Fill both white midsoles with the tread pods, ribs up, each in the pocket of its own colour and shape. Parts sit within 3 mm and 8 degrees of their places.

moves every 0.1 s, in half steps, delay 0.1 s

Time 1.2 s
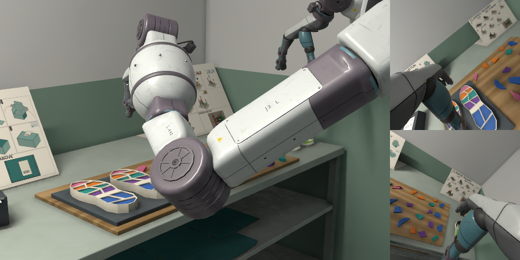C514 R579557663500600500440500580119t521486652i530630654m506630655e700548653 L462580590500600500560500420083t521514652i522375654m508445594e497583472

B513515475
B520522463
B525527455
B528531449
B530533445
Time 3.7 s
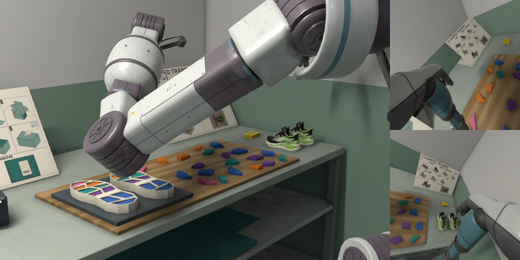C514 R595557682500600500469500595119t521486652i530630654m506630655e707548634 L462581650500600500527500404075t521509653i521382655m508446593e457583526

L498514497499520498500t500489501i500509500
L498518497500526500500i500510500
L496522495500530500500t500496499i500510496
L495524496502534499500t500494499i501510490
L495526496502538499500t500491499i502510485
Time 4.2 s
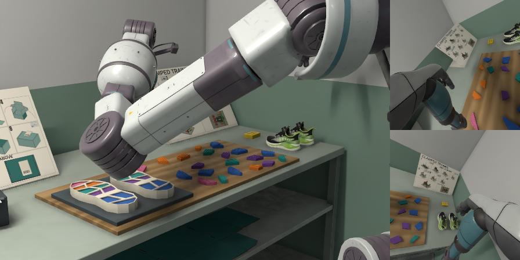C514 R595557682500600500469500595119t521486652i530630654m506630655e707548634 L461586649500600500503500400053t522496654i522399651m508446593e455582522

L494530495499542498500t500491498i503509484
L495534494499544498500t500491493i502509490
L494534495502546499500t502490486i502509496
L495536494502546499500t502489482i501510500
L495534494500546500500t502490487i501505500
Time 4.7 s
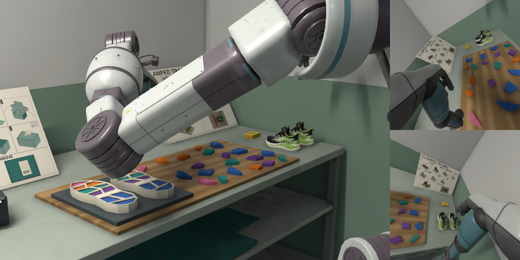C514 R595557682500600500469500595119t521486652i530630654m506630655e707548634 L460594648500600500464500407028t524479640i525415636m508446593e454581520

L495536494500546500500t500491493i500504500
L494536495499548498500t500491498
L494536495499548498500t500493499
L494536495500546500500t500497500
L496540495498546501500t500498500
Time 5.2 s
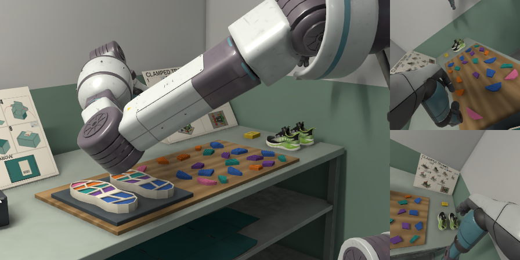C514 R595557682500600500469500595119t521486652i530630654m506630655e707548634 L458604646500600501428501430014t524467633i526418636m508446593e455580525

L496538495498546501500t500502500
L496536495500546500500t501499499i501503499m500500499
L494538495500544500500t500498500i500500499m501500500
R500500500 L494538495498542501500t500498500i500499500
L496534495498540501500m500500501
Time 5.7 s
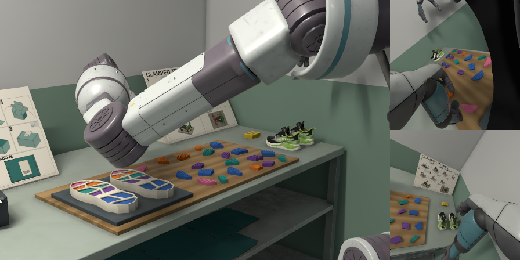C514 R595557682500600500469500595119t521486652i530630654m506630655e707548634 L457614645500600501406500465013t524466633i526419635m509446592e456579534

L498532497498536501500
L496528495500532500500
L498528497500528500500
L498526497498524501500
L499522498498520501500
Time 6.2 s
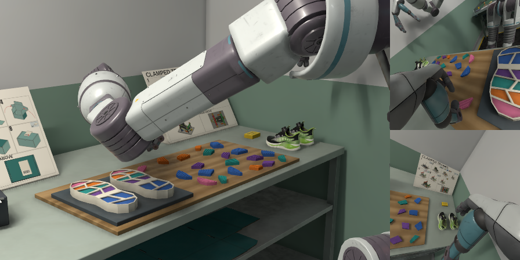C514 R595557682500600500469500595119t521486652i530630654m506630655e707548634 L456622644500600500400500492013t524466633i526418635m508446593e458578541

L498516497498516501500
L499514498500512500500
L499512498500508500500
L500508500
hold
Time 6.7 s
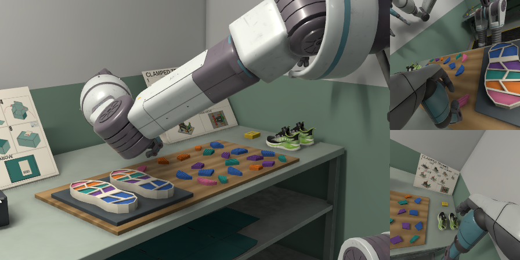C514 R595557682500600500469500595119t521486652i530630654m506630655e707548634 L456625644500600500400500502013t524466633i526418635m508446593e459577544

hold
hold
L500500500500502500500
L502500499500504500500
hold
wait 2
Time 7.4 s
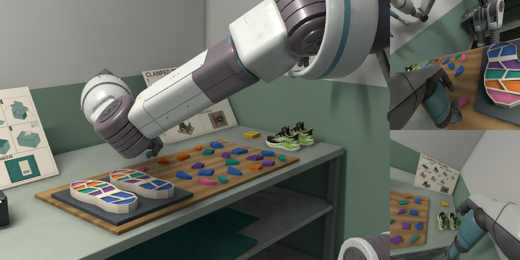C514 R595557682500600500469500595119t521486652i530630654m506630655e707548634 L456625644500600500400500504013t524466633i526418635m508446593e459577544

L501512502
L502526503
L502536503
L500536503
L500530500
L499524498t500498500i500502500
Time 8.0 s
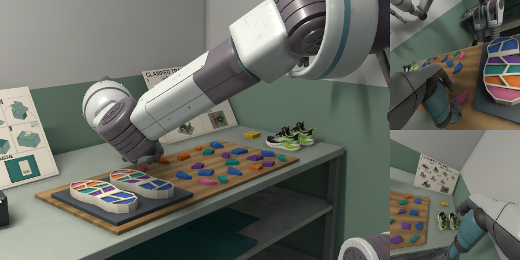C514 R595557682500600500469500595119t521486652i530630654m506630655e707548634 L456632644500600500400500504013t524466633i526418635m508446593e461579545

L500514500t500495500i500505500
L500506500
L500502500i501505500
Lt500503500i501505500
Lt500502499i500501499
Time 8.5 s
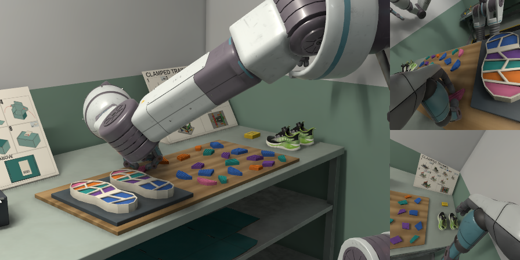C514 R595557682500600500469500595119t521486652i530630654m506630655e707548634 L456635644500600500400500504007t524462633i526423636m508446593e462580545

Lt500500499i500502498m500500498
Lt500497499m500501496
L500490500t500498499i500502499
L500478500t501497499i501504499m500500496
L495462494500504500500t501496499i501505499m500500496
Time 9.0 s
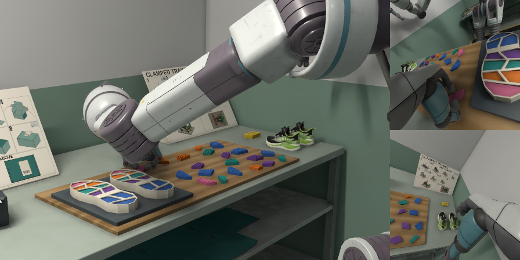C514 R595557682500600500469500595119t521486652i530630654m506630655e707548634 L456634644500600500400500504007t524463633i526424635m508447589e461580545

L491452484500512500500m500500496e477472493
L485446471500522500500t500494498i500506498m500500496e462452486
L480450460500532500500i501506498m500500496e453438481
L472466443499544498500m500500496e450430477
L466486433499554498500m500500496e451430475
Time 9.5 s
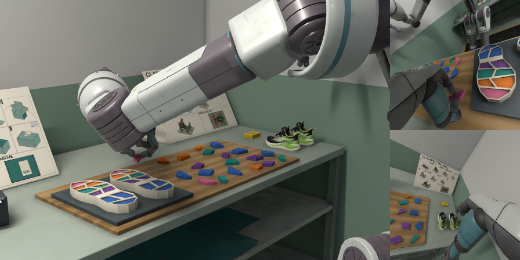C514 R595557682500600500469500595119t521486652i530630654m506630655e707548634 L453622637499600501402499522007t524463633i527425636m509446583e452567540

L464494429499556498500e458434474
L466498433497554500500m500499498e465440477
L472498443499544498500e472450479
L478502454499536498500m500498499e480460483
L484506469499526498500e487472490
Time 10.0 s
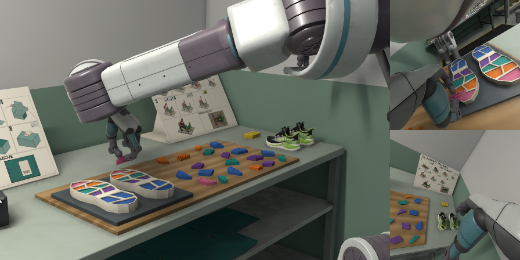C514 R595557682500600500469500595119t521486652i530630654m506630655e707548634 L445621621500600501422500562007t524463633i527425636m509445579e443553534

L490508483498516501500e492482496
L497512490e497494500
hold
L498496501500500500500
hold
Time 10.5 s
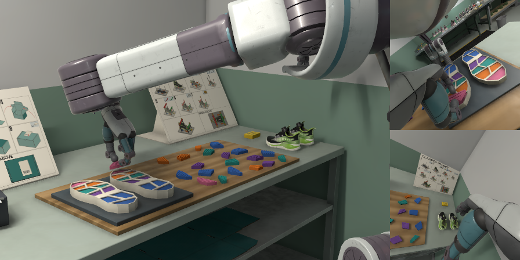C514 R595557682500600500469500595119t521486652i530630654m506630655e707548634 L443622617500600500428500570008t524463633i527425636m509444579e442550533

L500504500
L502510503494494505500e500494510
L504518505489488508500e503488520
L504520505492488509500e503494518
L501514504495494506500e504500509
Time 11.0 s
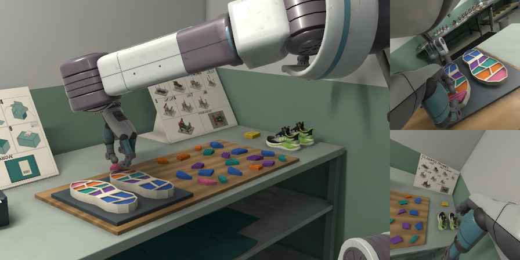C514 R595557682500600500469500595119t521486652i530630654m506630655e707548634 L443625618496600495425500566008t524463633i527425636m509444579e442549536

L502512499
L502508499500500500500t501495499i500504498
L498502501t500498499i500502499
Lt500501500i500499500
L500502500
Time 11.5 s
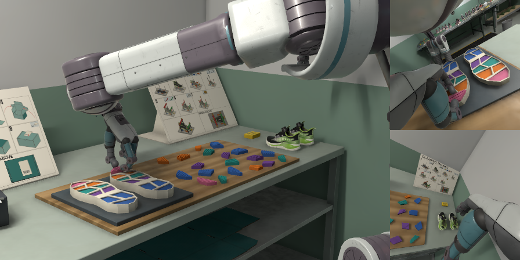C514 R595557682500600500469500595119t521486652i530630654m506630655e707548634 L443627618494600494424500565008t524463633i526425636m509444579e443550537

Lt500502500i500499500
Lt500503500i499495500m500501504
Lt500502500m500500507
Lt501500500m500500507
Lt500499500m500500508
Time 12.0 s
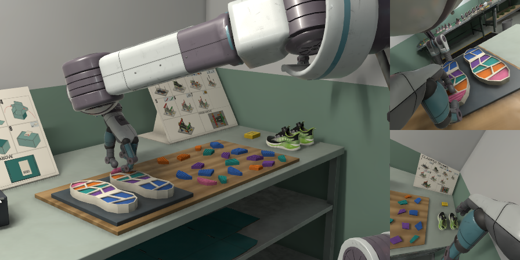C514 R595557682500600500469500595119t521486652i530630654m506630655e707548634 L443627618494600494424500565013t524466633i526420636m509445584e443550537

Lm500501506
Lt500499500m500501506
hold
hold
L499488498508500494500
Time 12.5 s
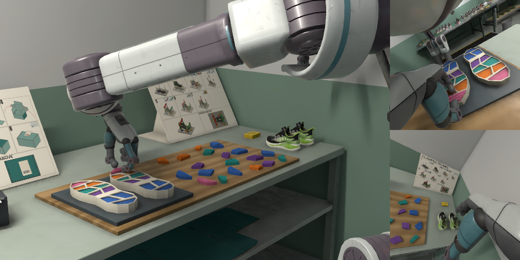C514 R595557682500600500469500595119t521486652i530630654m506630655e707548634 L443627618495600494424500565011t524464633i526419636m509446592e443550537

L500476497512498489500t500501500i500499499
L505470496510492490500
L518474497505484496500
L534484499500472500500
L551492501500460500500
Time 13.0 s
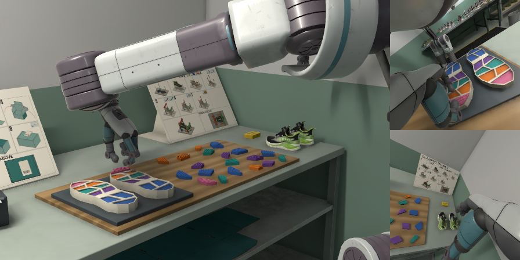C514 R595557682500600500469500595119t521486652i530630654m506630655e707548634 L446621618500600500419499558012t524465633i526418635m509446593e440549530

L567500499500446500500
L580500497502436499500e485494436
L591500494500428497500e484488426
L595498496502424496500e484486422
L598498496503424498500
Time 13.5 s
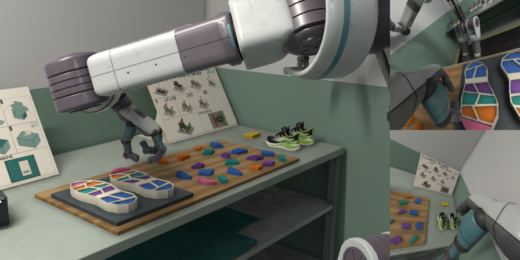C514 R595557682500600500469500595119t521486652i530630654m506630655e707548634 L465621617499600499400499509012t524465633i526418635m509446593e437547514

L595500496502424499500
L594498499503424498500
L592502498503426498500
L585512496503434498500
L575522496503440498500
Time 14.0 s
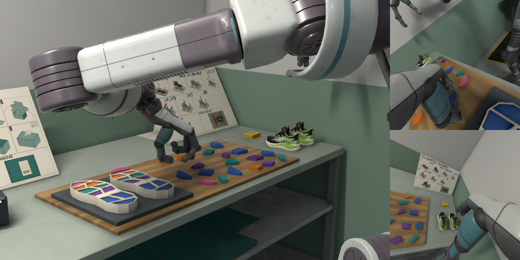C514 R595557682500600500469500595119t521486652i530630654m506630655e707548634 L489621617498600499417498445012t524465633i526418635m509446593e435544501

L568532496503448498500
L559532498503456498500
L544528499502466499500
L530524500503476500500
L517514500503488500500e502506503
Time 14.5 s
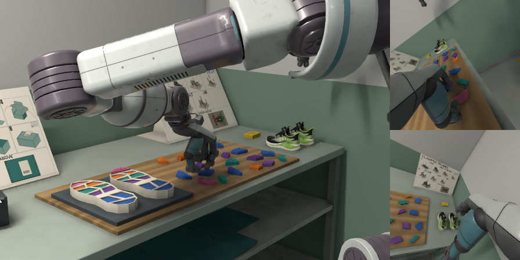C514 R595557682500600500469500595119t521486652i530630654m506630655e707548634 L504629616500600499445499417012t524465633i526418635m509446593e436548499

L506506501
hold
L500502500500500500500
hold
hold
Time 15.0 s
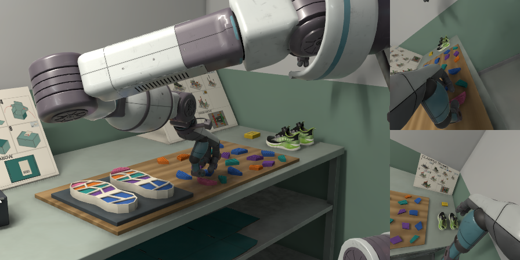C514 R595557682500600500469500595119t521486652i530630654m506630655e707548634 L505630616500600500448500415012t524465633i526418635m509446593e436548499

L500506500
L498518501500498500500
L498526501
L497524500
L497516500t500496500i500503500
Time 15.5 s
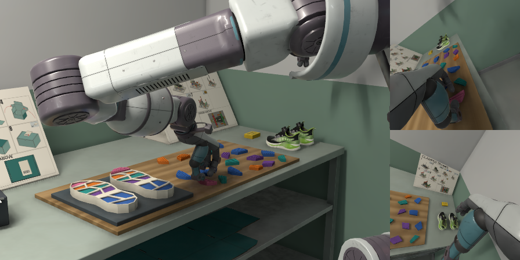C514 R595557682500600500469500595119t521486652i530630654m506630655e707548634 L505634616500600500448500414012t524465633i526418635m509446593e436550500

L500510500t500495500i500504500
Li500504500
Li500505500
Lt500504500i500505500
Lt500503500i500501500
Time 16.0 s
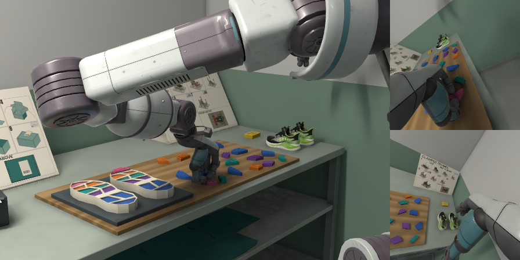C514 R595557682500600500469500595119t521486652i530630654m506630655e707548634 L505635616500600500448500414006t524462633i526424636m509446593e437550500

Lt500500499i500501499m500500499
L500494500i500501499m500500496
L500484500t501496499i501503499
L493468498500504500500m500500496
L481456494500510500500t501496499i501504499m500500496
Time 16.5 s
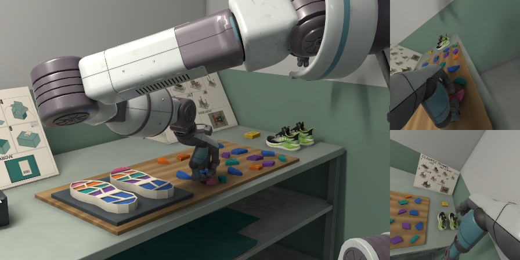C514 R595557682500600500469500595119t521486652i530630654m506630655e707548634 L505632616500600500448500415006t524462633i527425635m509446589e436549499

L459448489500522500500t500495499m500500496
L440448483500534500500t500494498i500505498m500500496
L420460478499542498500i500506498m500500496
L412478476499548498500t501494498m500500496
L406492476497552500500m500500496
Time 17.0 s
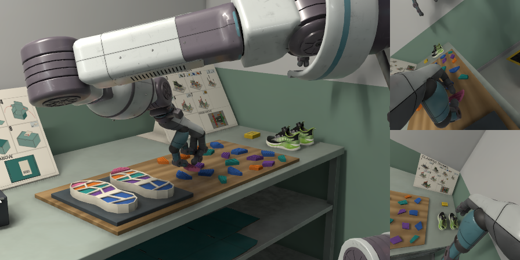C514 R595557682500600500469500595119t521486652i530630654m506630655e707548634 L489621611500600501424500435006t524462633i526425636m509445582e434538493

L395498471497558500500
L382500467499566498500i501506497m500499498
L372502464499572498500e501504524
L368502462498574501500
L367500463498574501500
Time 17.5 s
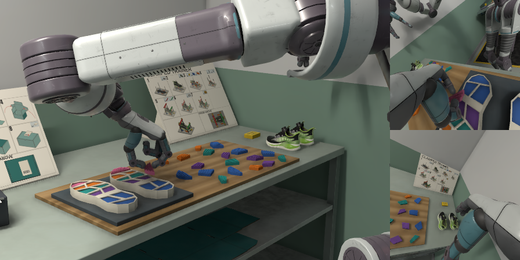C514 R595557682500600500469500595119t521486652i530630654m506630655e707548634 L458620603500600502401501488006t524462633i526425636m509445579e434538496

L368504462497574502500
L375502464497570502500
L385500467495564504500
L404500472495554504500e503502543
L422502476497546502500
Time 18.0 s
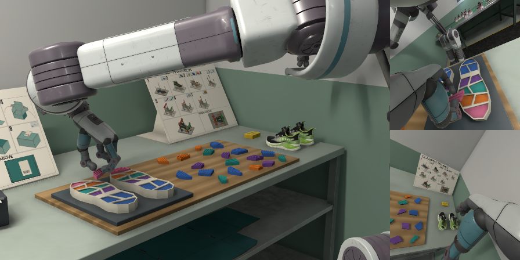C514 R595557682500600500469500595119t521486652i530630654m506630655e707548634 L428621594502600501410501545006t524462633i527425636m509445579e435542507

L445504484498534504500
L463508488498522504500
L481506494
L492502499
hold
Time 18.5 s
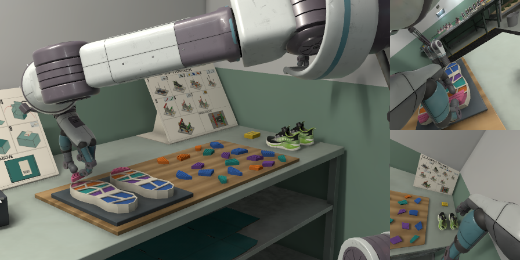C514 R595557682500600500469500595119t521486652i530630654m506630655e707548634 L419622591501600501420500559006t524462633i527425636m509445579e435542511

L500500500
L502502499498500501500
L502510499498498501500
L502520499500494500500
L502524499500494500500
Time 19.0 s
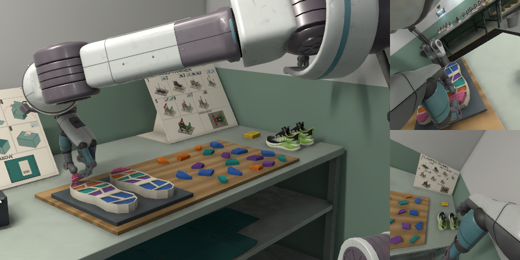C514 R595557682500600500469500595119t521486652i530630654m506630655e707548634 L419624591500600500418500558006t524462633i527425636m509445579e435543511

L499520498
L499516498
L500510500t500494498i501505498
L502506499t500498499i500502499
Lt500500499i500500501
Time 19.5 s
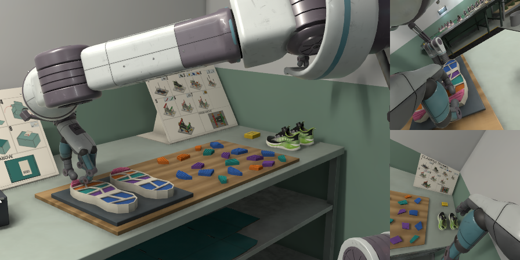C514 R595557682500600500469500595119t521486652i530630654m506630655e707548634 L419627591500600500418500557007t524462634i527426635m509445579e436544511

Lt500501500i500499501
L500502500i500498500
Lt501501500i500498500
Lt500503500i499497499
Lt500504500i499497500
Lm500500501
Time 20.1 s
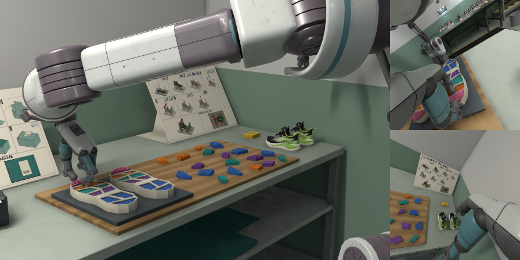C514 R595557682500600500469500595119t521486652i530630654m506630655e707548634 L419627591500600500418500557012t524465633i526422635m509445579e436544511

Lt500499500i500497500m500501506
Li500498500m500500507
Lm500500507
Lt500499500m500500507
Lm500501506
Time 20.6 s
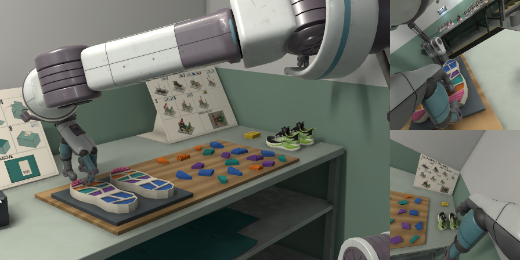C514 R595557682500600500469500595119t521486652i530630654m506630655e707548634 L419627591500600500418500557012t524465633i526419636m509445588e436544511

Lm500501505
hold
L500490500m500500501
L501478502
L508470504500496500500
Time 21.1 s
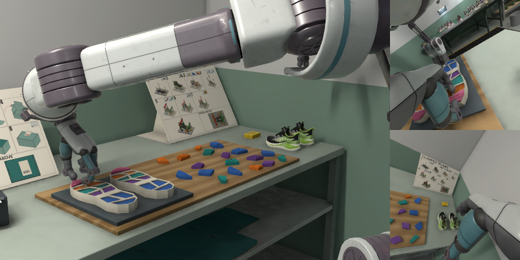C514 R595557682500600500469500595119t521486652i530630654m506630655e707548634 L419625591500600500418500557011t524464633i526419636m509446593e435543511

L520468510500490500500
L539478518500482500500
L558490527500474500500e498496494
L581500537500466500500e500500493
L599500548502456499500e500502490
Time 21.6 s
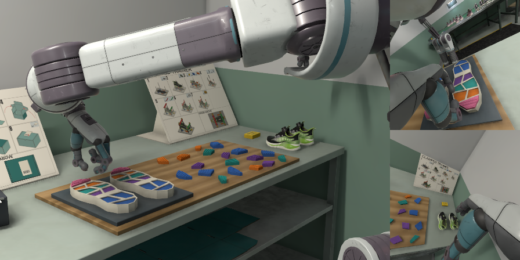C514 R595557682500600500469500595119t521486652i530630654m506630655e707548634 L431621597499600500409499541011t524464633i526419636m509446593e435542509

L613502553500450497500e500506490
L617500555500448497500
L618500556502448499500
L618498556503448498500
L618498556503448498500
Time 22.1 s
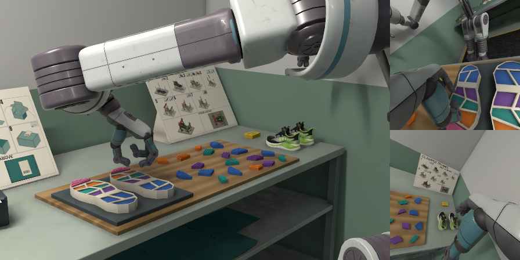C514 R595557682500600500469500595119t521486652i530630654m506630655e707548634 L461621611499600499400499496011t524464633i526419636m509446593e435544507

L617500555503448498500e503506500
L618500556503448498500e503506508
L619500558503448498500e504512515
L621510557503448498500e508522524
L621516557502448499500e510526533
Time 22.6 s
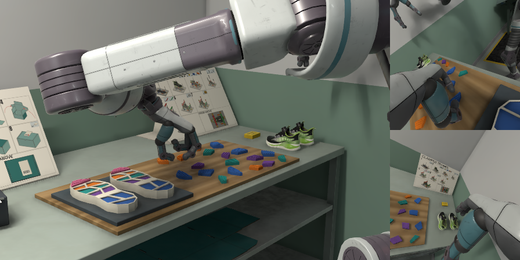C514 R595558682500600499469501595119t521486652i530630654m506630655e707548634 L492622625499600498412499452011t524464633i526419636m509446593e437548511

L619518558504448499500
L621526554504448499500
L621524557503448500500
L621520557503448500500
L614514554503450500500
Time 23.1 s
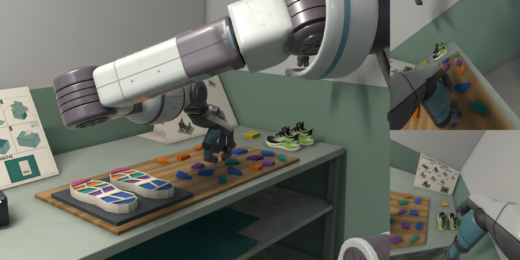C514 R595557682500600500469500595119t521486652i530630654m506630655e707548634 L522627639500600498444498417011t524464633i526419636m509446593e443560526

L606506550503454500500
L590502542503462500500
L572504536504468502500
L549508525504476502500
L534512515503486500500
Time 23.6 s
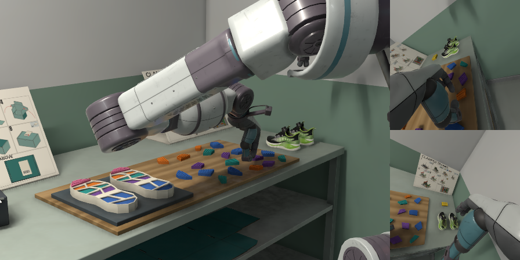C514 R595557682500600500469500595119t521486652i530630654m506630655e707548634 L543629650500600499473500404011t524464633i526419636m509446593e457576541

L516510508501492502500
hold
L500502500500500500500
hold
hold
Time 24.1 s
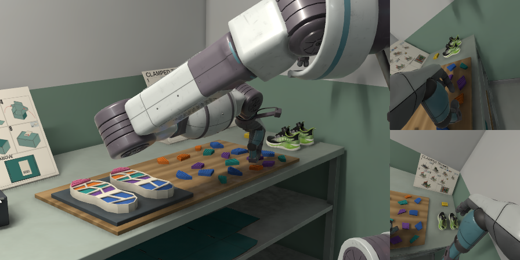C514 R595557682500600500469500595119t521486652i530630654m506630655e707548634 L545630651500600500476500403011t524464633i526419636m509446593e459578542

L500512500
L497524500
L499526498e500502497
L498518501t500499500i500502500
L500510503t500496500i500505500
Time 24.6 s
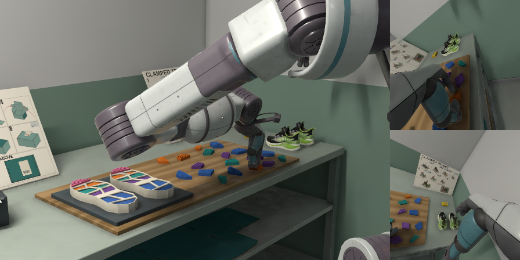C514 R595557682500600500469500595119t521486652i530630654m506630655e707548634 L545634651500600500476500403011t524464633i526420636m509446593e459579541

L502510499
Lt500496500i501505500
Li501505500
Lt500501499i500502499
Lt500499498i500503498m500500497
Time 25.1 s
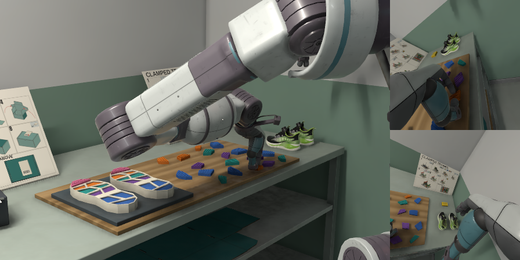C514 R595557682500600500469500595119t521486652i530630654m506630655e707548634 L545635651500600500476500403005t524461634i527425636m509446593e459579541

L500500500m500500496
L500490500t501496499i501504499
L497478500m500500496
L488466494500498500500t501496499m500500496
L476460488500496500500t501495498i501504498m500500496
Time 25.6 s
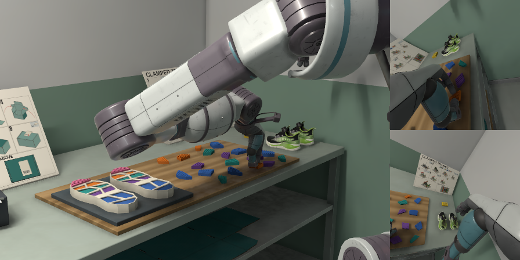C514 R595557682500600500469500595119t521486652i530630654m506630655e707548634 L544631650500600500476500403004t524461633i527427635m509446587e458578541

L457472477500490500500t501494498i501505498m500500496
L439490466500484500500m500500496
L415500451500478500500
L398494444500474500500t500493498i500506498m500499497e452462413
L389488439498472501500e450448407
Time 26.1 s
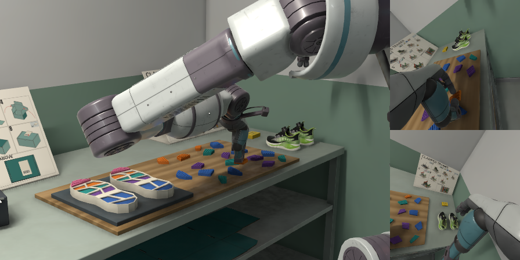C514 R595557682500600500469500595119t521486652i530630654m506630655e707548634 L526627640500600500492500400004t524461633i527427636m509446581e449571526

L385480437498472501500e452440406
L385474437500472500500t501494497i501506497m500499498e456436403
L383476435500472500500e460430405
L385478437498470501500e467426410
L385486437498470501500
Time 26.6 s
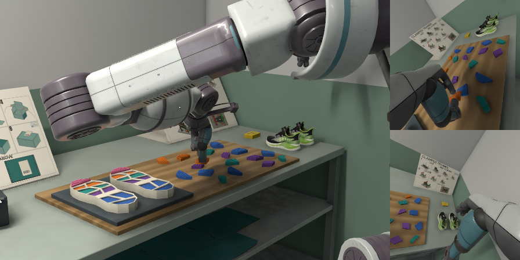C514 R595557682500600500469500595119t521486652i530630654m506630655e707548634 L496622624500600501518500402005t524461634i527427636m509444579e438554501

L385494437498470501500
L383500435497472500500
L383502435500472500500
L382500437500470500500
L383500435498470501500
